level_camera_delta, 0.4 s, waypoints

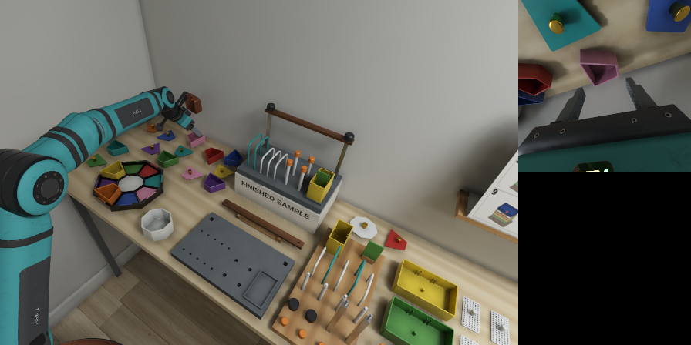R -240 696 1009, 38 83 41, -73 0 68, 74. Base. Camera 764, 5 68 73, 100 -7 0

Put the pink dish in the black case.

R499535501 B500500500
